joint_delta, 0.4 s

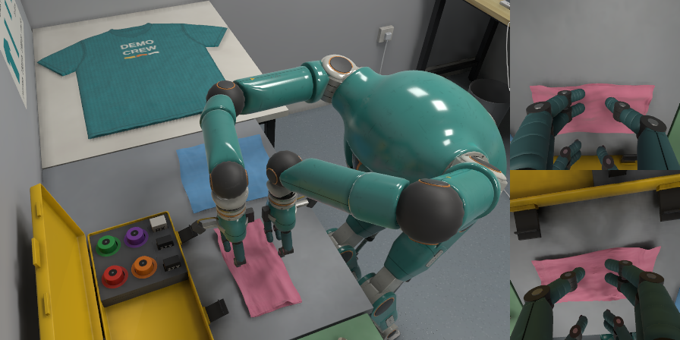R joints 125 34 -72 77 -84 95 -8, 543 33 845, -1 1 -100, -19 -98 0, 28, tips 0 -23 145, 12 22 146, -12 22 147. L joints 152 54 -109 114 -66 66 161, 443 56 844, 2 0 -100, 17 99 1, 28, tips 0 23 145, 12 -22 147, -12 -22 146. Torso joints 310. Base. Camera 790 581 1689, -34 -63 -70, -88 48 0

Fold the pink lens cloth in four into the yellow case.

R500496500497499500481501t500500500i500500500m500500500 L503496498502498496525499t500500500i500500500m500500500
